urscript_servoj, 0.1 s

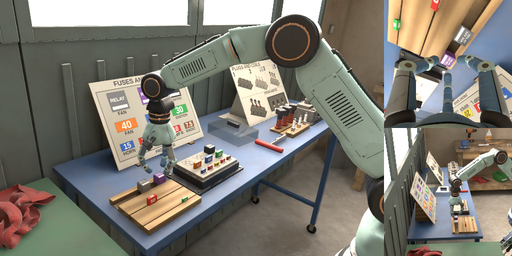R joints -3 26 83 -1 61 19, 536 28 67, 0 -1 -100, 96 -26 0, 41, tips 0 -28 146, 25 15 147, -25 14 147. Torso joints 186. Base. Camera 107 652 507, 43 -82 -38, -88 -48 4
servoj([-0.0549, 0.4619, 1.4402, -0.0179, 1.0568, 0.3290])
rq_move(181)
set_thumb([0.000, -0.028, 0.146])
set_index([0.025, 0.015, 0.147])
set_middle([-0.025, 0.014, 0.147])
set_torso([0.186])
set_base([0.000, 0.000, 0.0000])

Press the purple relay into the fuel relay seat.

servoj([-0.0549, 0.4653, 1.4497, -0.0152, 1.0415, 0.3274])
rq_move(180)
set_index([0.024, 0.014, 0.146])
set_middle([-0.024, 0.014, 0.146])
